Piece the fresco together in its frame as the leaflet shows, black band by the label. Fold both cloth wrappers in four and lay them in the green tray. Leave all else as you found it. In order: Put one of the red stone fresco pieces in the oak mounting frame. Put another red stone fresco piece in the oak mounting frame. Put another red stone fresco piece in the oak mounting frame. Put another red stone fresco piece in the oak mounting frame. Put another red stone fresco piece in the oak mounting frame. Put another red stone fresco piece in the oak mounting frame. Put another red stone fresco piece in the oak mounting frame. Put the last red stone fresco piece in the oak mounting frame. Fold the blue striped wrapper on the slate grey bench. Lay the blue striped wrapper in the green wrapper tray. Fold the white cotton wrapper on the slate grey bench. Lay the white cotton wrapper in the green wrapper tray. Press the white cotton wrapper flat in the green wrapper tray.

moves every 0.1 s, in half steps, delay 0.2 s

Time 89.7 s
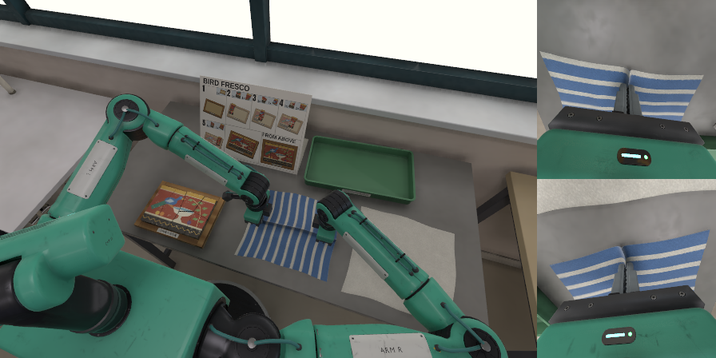C556 R539708330500600500467500406002e589650251 L486708345500600500533500594002e407615377

R484406457 L482408457e487444480
R485406455 L483406455e487448480
R486410459 L486408461e487454482
R494426487 L494428487
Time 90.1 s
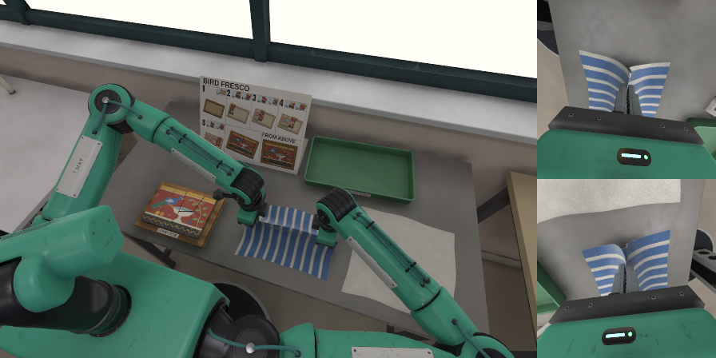C556 R537691322500600501467501406002e589645245 L483691337501600500533499594003e403604374

R503452519 L503454519
R515496549 L513498548
R521532564 L520534566
R520554566 L522554568e512540516
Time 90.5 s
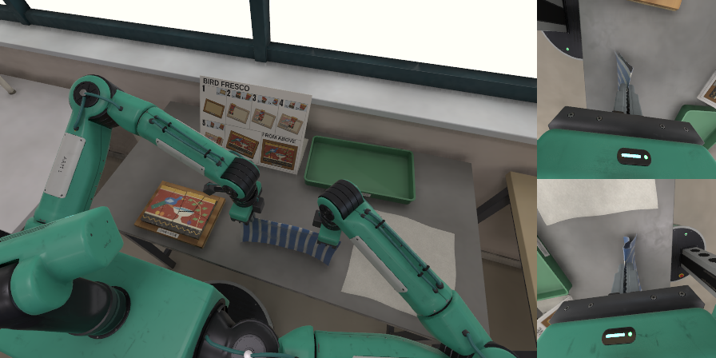C556 R536675319500600501467501406002e589642246 L482676334501600500533500594003e400597372

R519558564500500500500 L521560564502500500500
R519560562 L519560562
R519560564e497512544 L517562563
R519560564 L517562563
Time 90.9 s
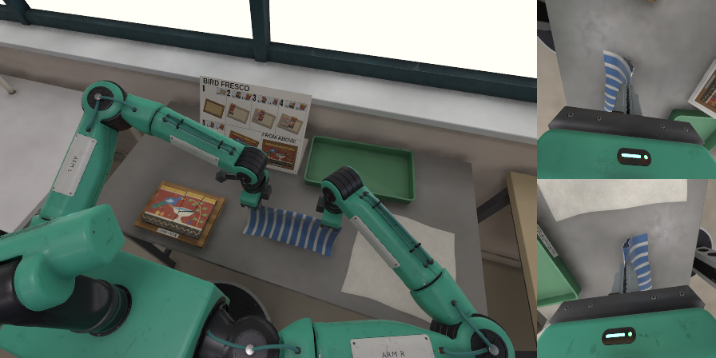C556 R540685333500600499467499406002e589645255 L487685348500600499533500594003e401605376

R519558564 L519560564e515546510
R519556562 L519554562e515542508
R518548557 L518546555e515540506
R514532545 L512532542e514532504
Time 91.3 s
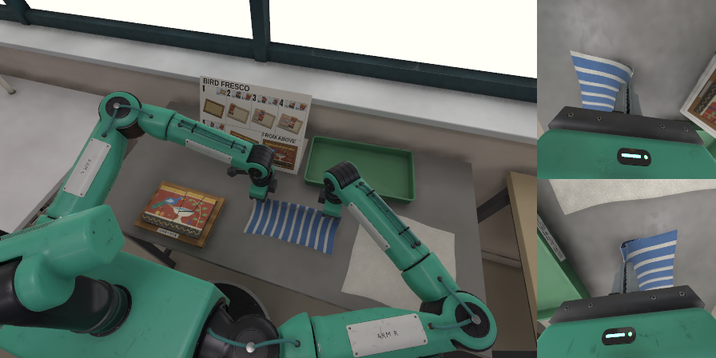C556 R544698347500600499467499406002e588648264 L491699362500600500533500594003e403615379

R508518527 L508518527
R502506512 L502506512
hold
L498498500
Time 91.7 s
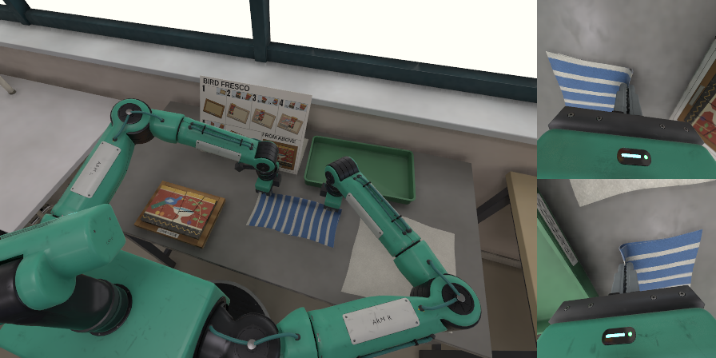C556 R548706356500600499467499406002e586651271 L494707371500600500533500594003e406621380

hold
hold
R498498500
R498498500500500500520 L498498498500500500520
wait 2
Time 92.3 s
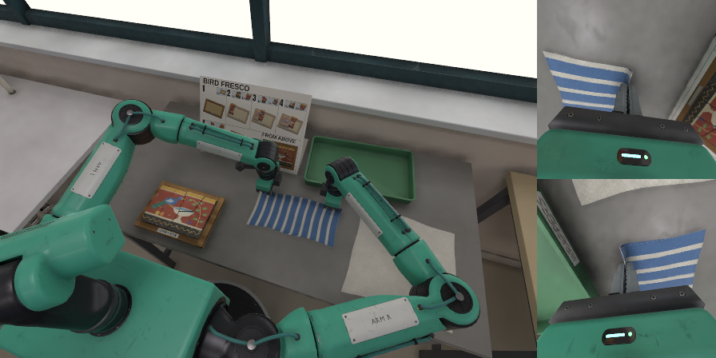C556 R548707357500600500467500406002e586651272 L494707372501600500533500594003e406622380

hold
R498492498 L496492499
R498484498 L496482499
R496470499500502500500 L496462499
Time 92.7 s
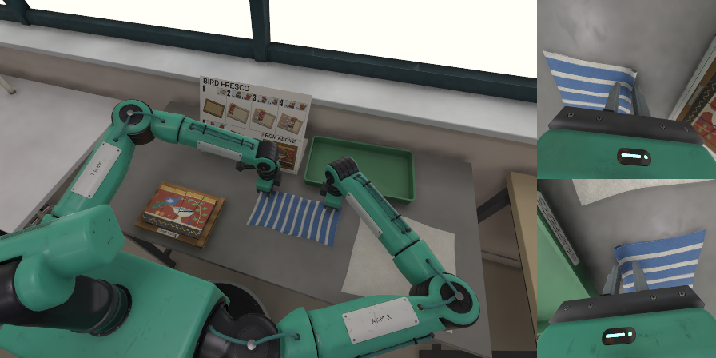C556 R548707357500600500467500406022e586651272 L494707372500600500533500594023e406622380

R494456499500504500500 L492438499
R488450496500514500505 L468432499500502500503e465460501
R479450495500526500500 L431442502e436458509
R464458495500544498508 L398458505500502500503e405464516
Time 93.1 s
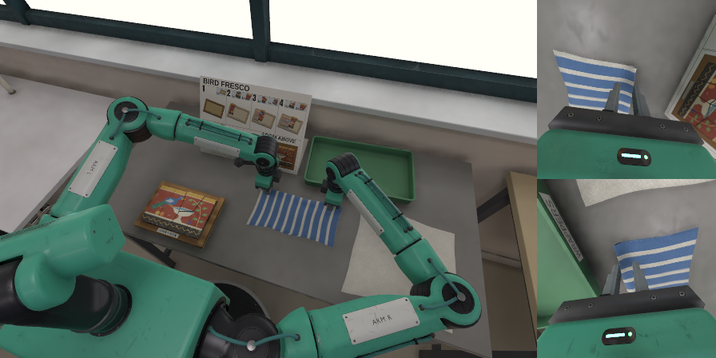C556 R548701357500600500466500406022e586650272 L494700372501600500533500594023e404618380

R452472495500562498500 L382472506500502500500e390478518
R445486492502574500509 L375480508500502500503e385482513
R445496490502580500500 L376484506500502502500e384484505
R443500489500582500509 L374484505500502502503e381490498
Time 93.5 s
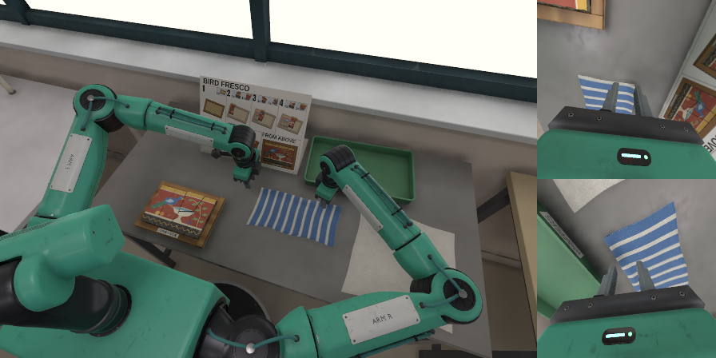C556 R541693356501600500438500421035e586647274 L475690373501600500534499594028e385610382

R443500491500582500500 L374486505500504502500e378498494
R445500492500578500507 L374488507500504502503e376502487
R449502492502572500500 L376490506e380506480
R455504491502562500505 L386492505500502502503e386510475
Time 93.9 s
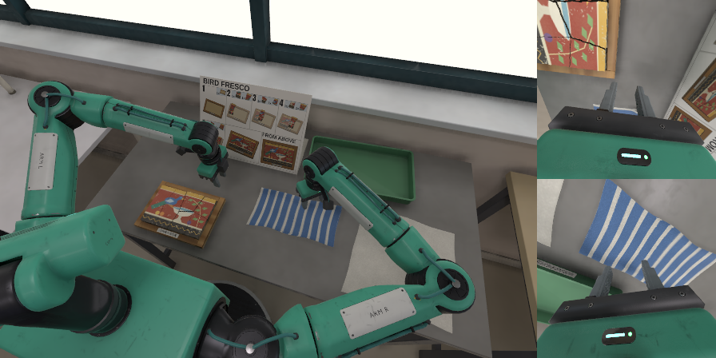C556 R529693354500600500405500469053e585647279 L449687374501600501536499593034e359607381

R463504492500554500500 L402494503e403512473
R471502494500542500503 L427496503e427512477
R480502497500528500500 L451498503e454510483
R488500498500516500500 L474498500
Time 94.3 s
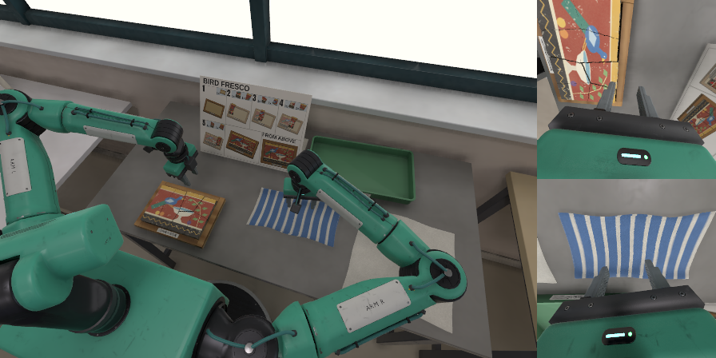C556 R520694352500600500401500516065e583648284 L425685375501600501538499593040e334609375

L490498499
hold
hold
hold
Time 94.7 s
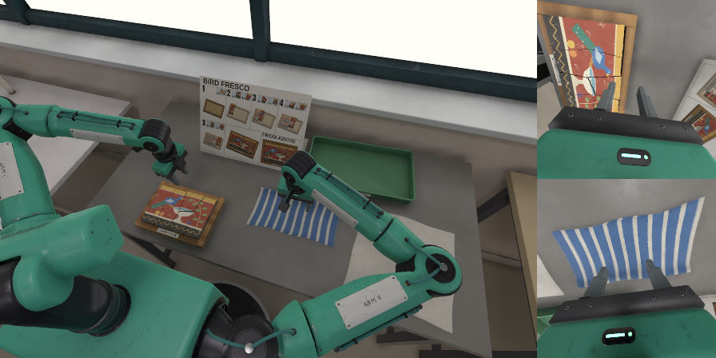C556 R517694352500600500405500530068e582648286 L419685375500600500538500593040e327610373

R500500498
L500498500
R501498496
R500498498
hold
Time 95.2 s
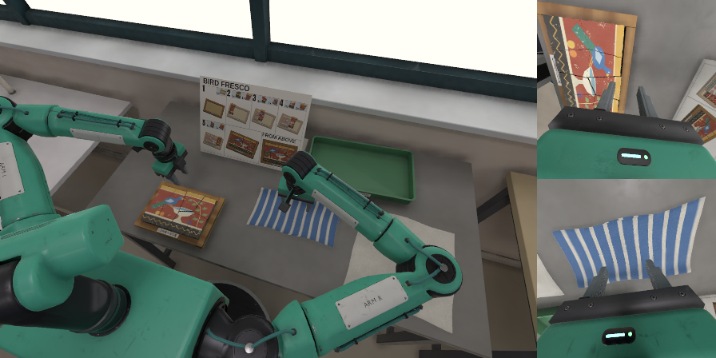C556 R517694352500600500405500530068e582648286 L419685375500600500538500593040e328610373

hold
R498506498
R498516500
R496534501
R495548503500500502500
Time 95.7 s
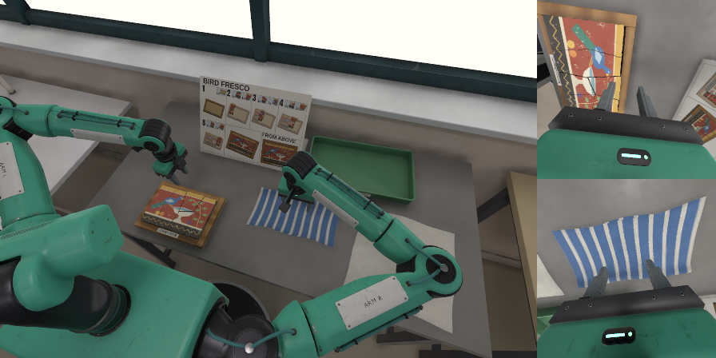C556 R517695352500600500405500530068e582648286 L419685375500600500538500593040e328610373

R495554503
R498550502
R498538500
R500522500
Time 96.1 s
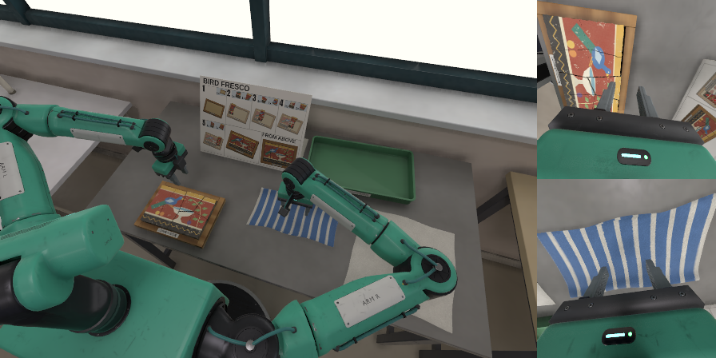C556 R516704353500600500405500530068e582653286 L419685375500600500538500593040e328610373

R498508500
L500500498
R500506498
hold
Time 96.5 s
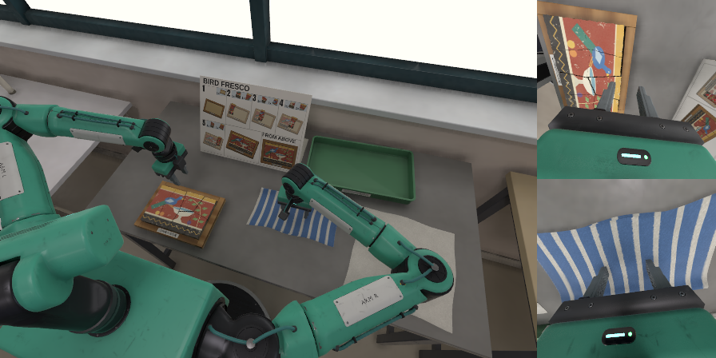C556 R516709353499600500405499530068e582655286 L419685375500600500538500593040e328610373

hold
hold
R500504498500500498490
R500504498500500498490
R500506498500500500490
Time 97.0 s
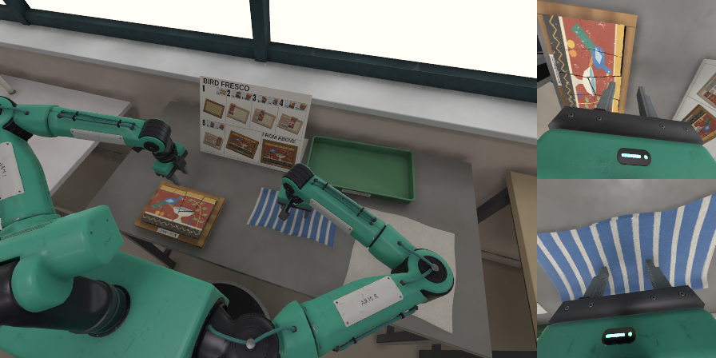C556 R516709353499600500404499530068e582655286 L419685375500600500538500593040e328610373

R500506498500502500490
R500506498498502498490
R500506498498500498490
R500506498500498500490
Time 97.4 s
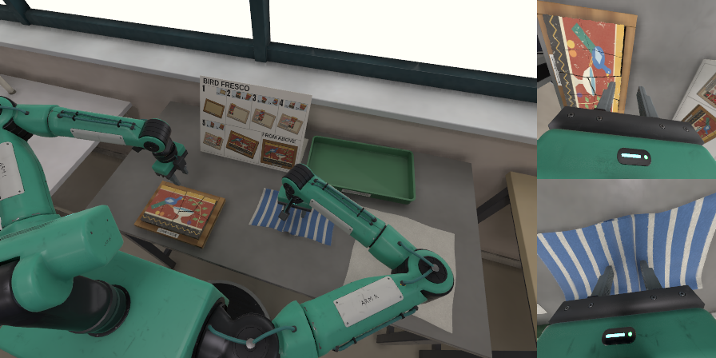C556 R516709353499600501405499530049e582655285 L419685375500600500538500593040e328610373

R500504498500500500490
R503506496500502500490
R500506498500500500490
R500506498498498498490
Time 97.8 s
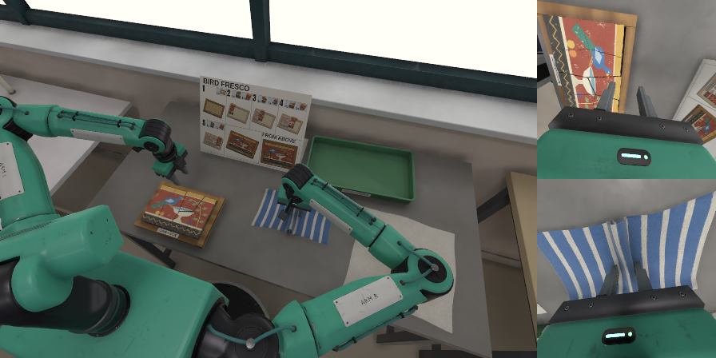C556 R516709353499600500405499530030e582655286 L419685375500600500538500593040e328610373

R500506498498498498490
R501506496500500500492
R503506496500500500494
R501506496500500500495
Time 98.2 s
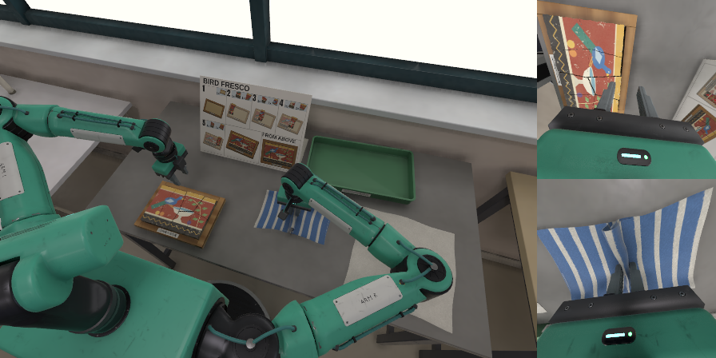C556 R516709353500600500404500529013e582655286 L419685375500600500538500593040e328610373

R500506498498500500495
hold
hold
R500498498
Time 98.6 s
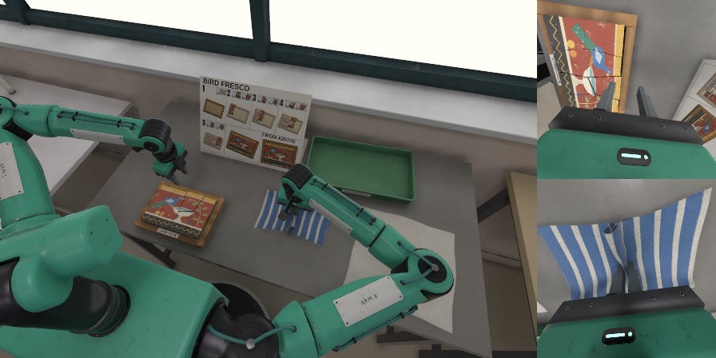C556 R516709353500600500404500529006e582655286 L419685375500600500538500593040e328610373

R500486498
R500462498
R501436496
R499410496
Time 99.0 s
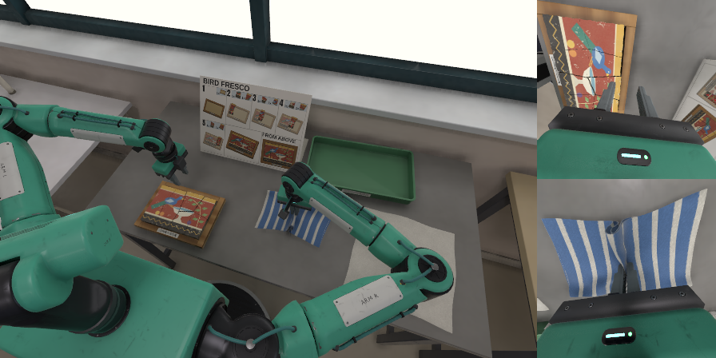C556 R516708353500600500404500529003e582654286 L419685375500600500538500593040e328610373

R498396498e499454510
R500390500500500500506
R502392500500498500500
R511400508500484500500e494456511
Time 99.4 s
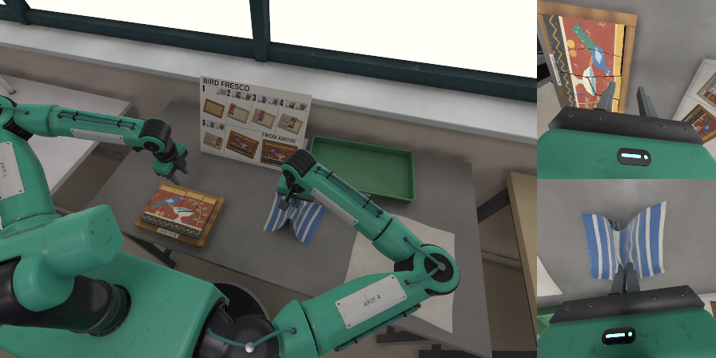C556 R516690353500600500404500529003e582647287 L419685375500600500538500593040e328610373

R524410518500468500500e495444503
R540440528500448500500e496460501
R551470538500434498500e498482502
R556492543500428498500e498486502
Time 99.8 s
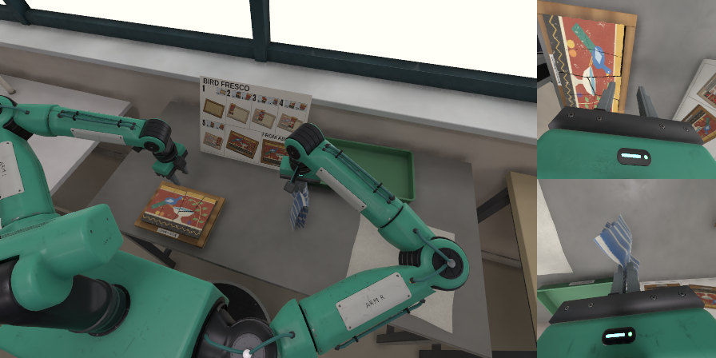C556 R519669355499600500402499518003e581637288 L419685375500600500538500593040e328610373

R556496543500426498500e498486502
R557496541500424500500e497498508
R557498541500426500500e496506512
R558498543500426498500e493504517
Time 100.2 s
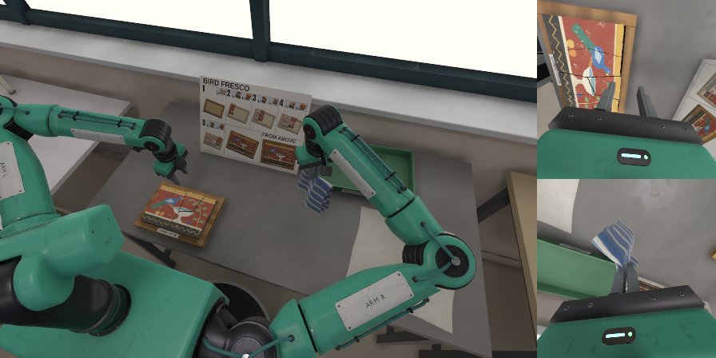C556 R531665364500600500406500467003e581633288 L419685375500600500538500593040e328610373

R556498543500426498500e493504517
R556500543500424500500e490502523
R554506543500428500500
R544526543502446498500
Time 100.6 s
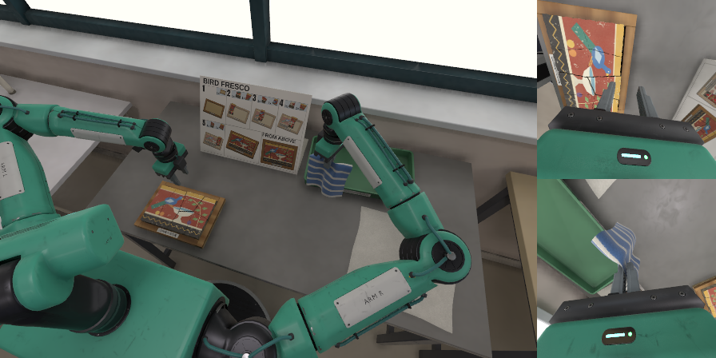C556 R543665374500600500436500423003e580633291 L419685375500600500538500593040e328610373

R530548541502464498500
R519564537500482498500
R511568536500494500500
R510568544
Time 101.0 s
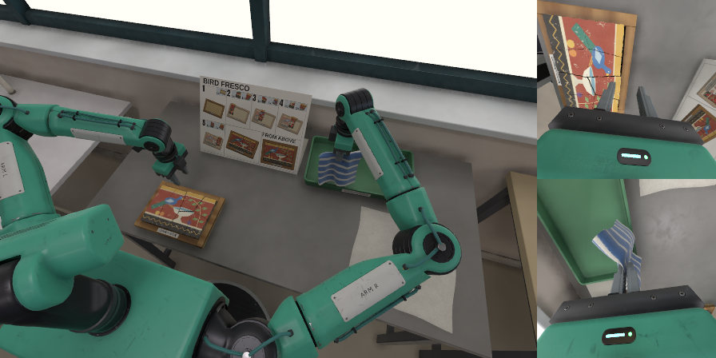C556 R553671383500600500473500404003e578636295 L419685375500600500538500593040e328610373

R512566552
R515564561e470520548
R515564563
R516562565
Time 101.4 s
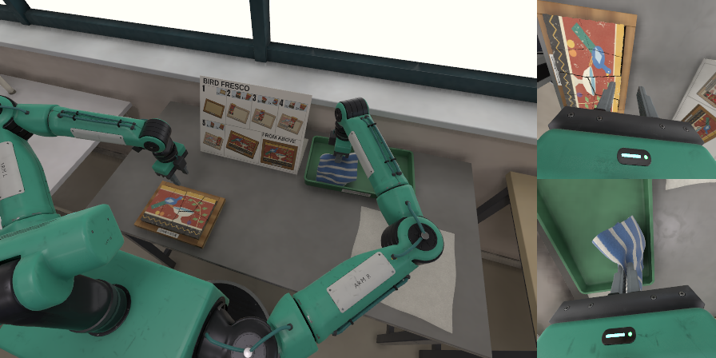C556 R556687395500600499475499403003e573643304 L419685375500600500538500593040e328610373

R515562563
R513556559
R513548550
R508534538
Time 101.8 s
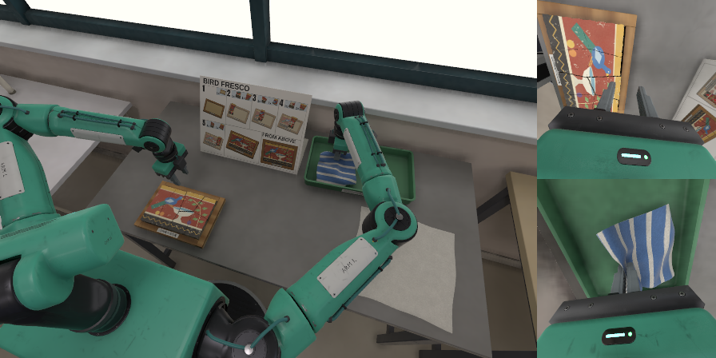C556 R559699407500600499475499403003e566647313 L419685375500600500538500593040e328610373

R505520521
R503512509502500500506
hold
R500500500500500500500
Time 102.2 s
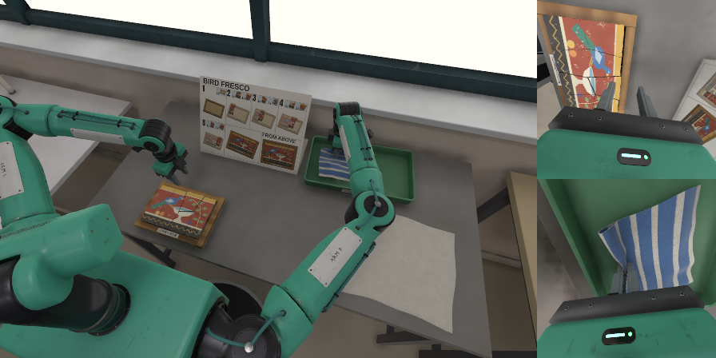C556 R561707416501600500475500403003e558651322 L419685375500600500538500593040e328610373

R498500498
hold
hold
R498500498500500500518 L509498495
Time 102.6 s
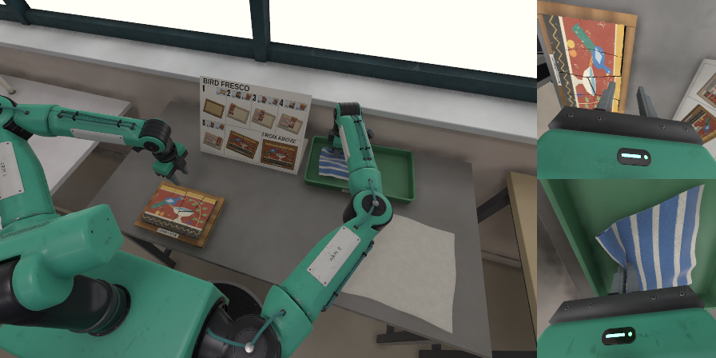C556 R561708416500600500476500403003e558651322 L419685375500600500538500593040e328610373

R498498498 L518498491
R500488498 L533498485
R500472498 L543498480
R499446494 L556500476
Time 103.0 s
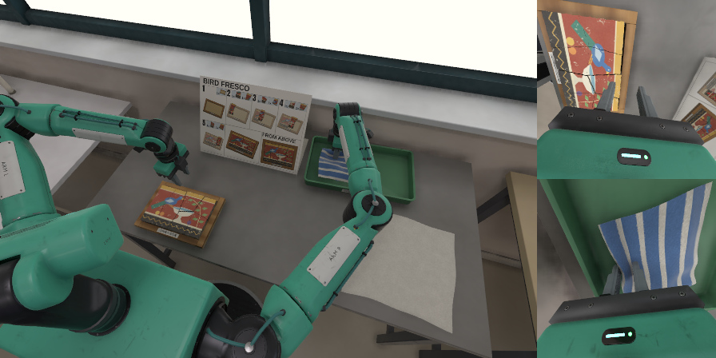C556 R561708416500600500476500403021e558651322 L421685375500600500538500593040e330609374

R496430483500502500503 L565500471e576486520
R492436446 L576500467e588484517
R486456407500504500500 L585500462e597488517
R483474382500504500500 L591502461e601494515
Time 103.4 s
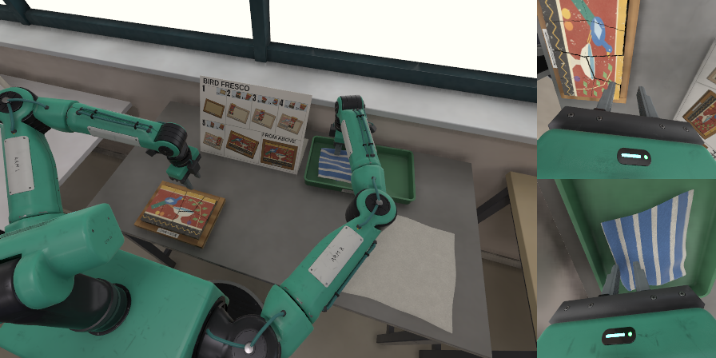C556 R561698415500600500475500403024e560646321 L432685370500600500538500593040e343607378

R481484374500504500505 L591502463e602496509
R479490373500506500500 L587504462498500498500e598500505
R479490373500506502503 L587504462e599502499
R479492373498506502500 L587504462e598506495
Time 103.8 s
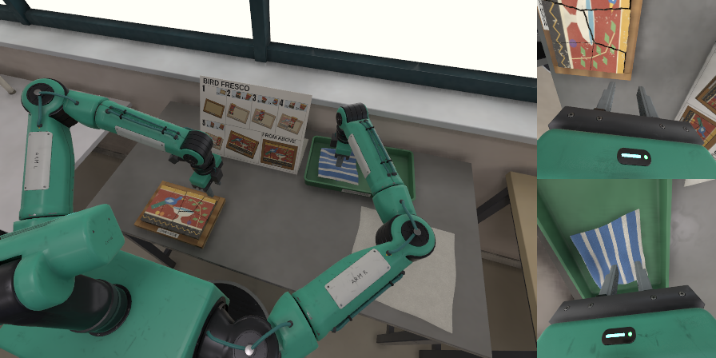C556 R558692393501600501473501404029e575645300 L451686363499600501538500593040e364604380

R477494373 L587506462e596510492
R477496371498504500500 L586508464e595512488
R477496373498506502505 L584508466e591512483
R477498373498506502500 L578506465500498500500e584514480
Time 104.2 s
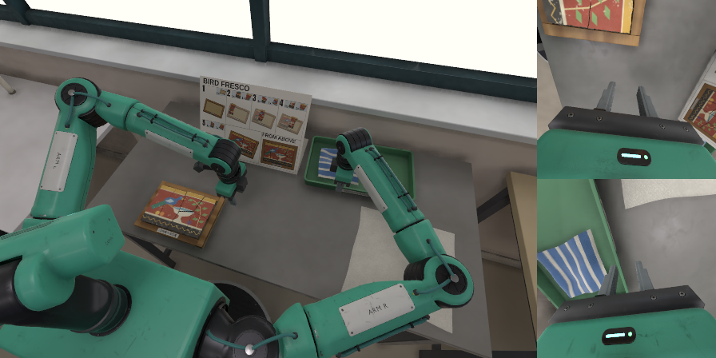C556 R554690366501600501469501405032e585646278 L471687355500600500538500593040e385605380

R478498377498504502500 L569504470e574514481
R480498392498504500500 L558506476500500498500e559514483
R481498408500504500500 L547504481e549512483
R485500437 L533502485e536510487
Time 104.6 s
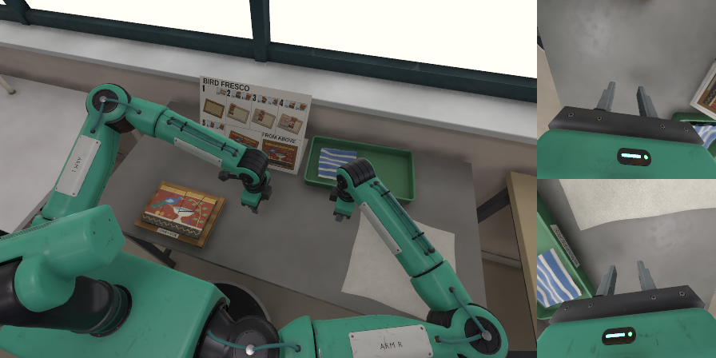C556 R551690340501600501465501406037e589645255 L488689349499600500537501593040e403607376

R490500460498502502503 L522502489e526508492
R494498483 L511502496
hold
hold
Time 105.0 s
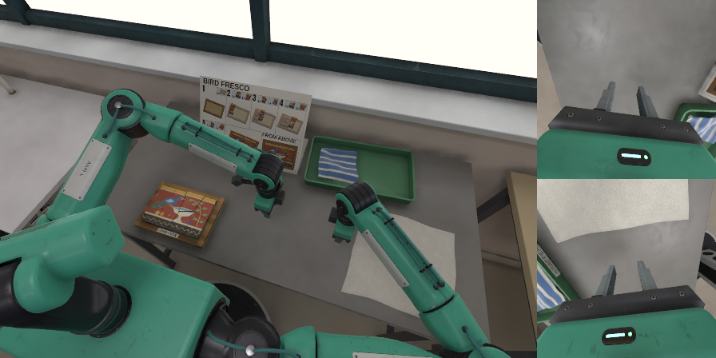C556 R548690326500600501463501407040e589645242 L496690345500600500537500593040e411608373

R496498497
hold
R498498498
hold
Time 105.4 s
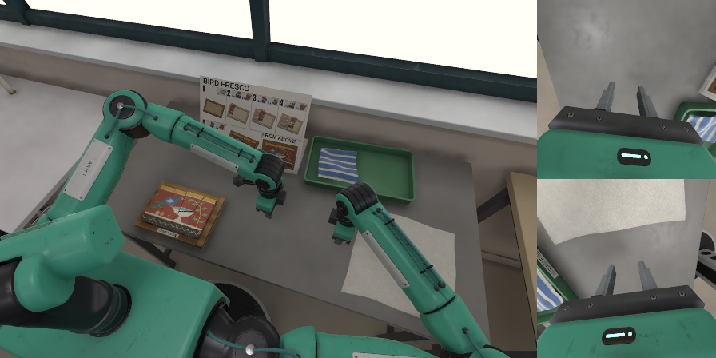C556 R548690325500600500463500407040e588645241 L497690346500600500537500593040e411609373

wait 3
L496498497
hold
R496496499 L496496499
hold
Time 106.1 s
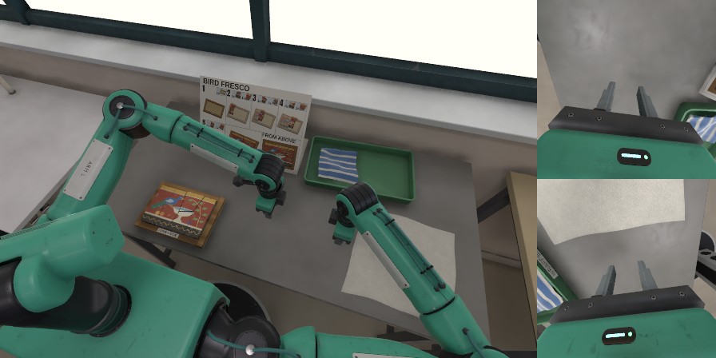C556 R548690325500600500463500407040e588645241 L497690345500600500537500593040e411609373

hold
hold
B500498500
B500490500
B500479500
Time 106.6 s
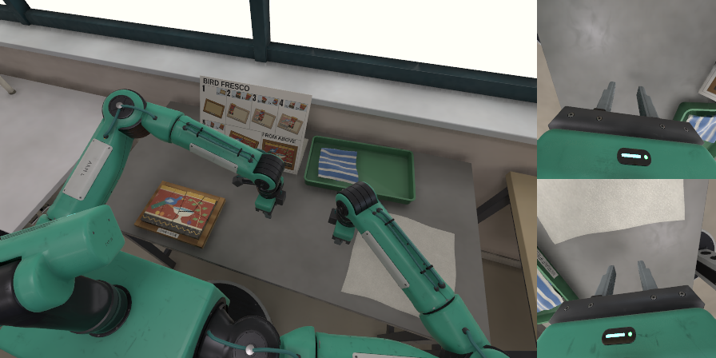C556 R548690325500600500463500407040e589645241 L497690346500600500537500593040e411608373

B500468500
B500458500
B500451500
B500443500
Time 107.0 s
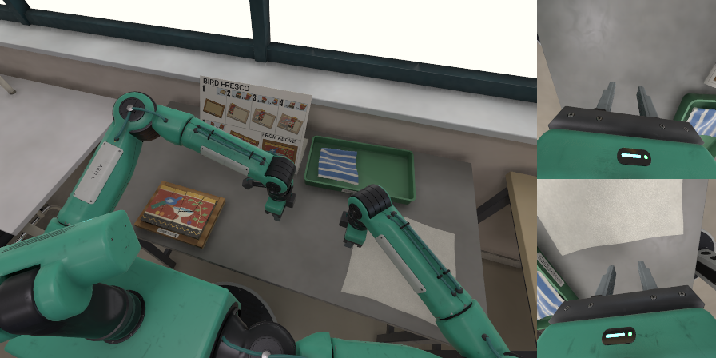C556 R558690322500600500463500407040e596645239 L506690342500600500537500593040e419608370

B500439501
B500435501
B500435500
B500436500
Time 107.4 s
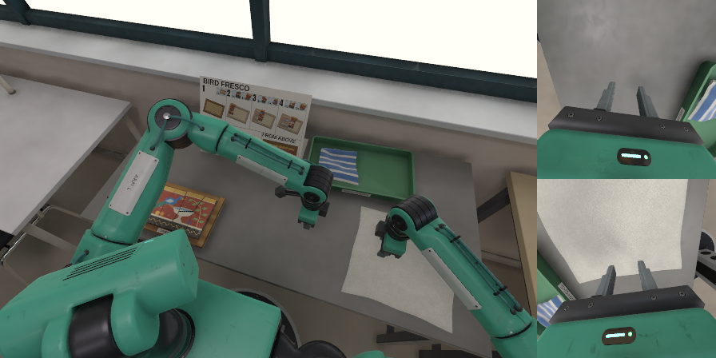C556 R581690314500600500463500407040e618645232 L529690335500600500537500593040e441608363

L496498499 B500438500
B500443500
B500450500
B500458500
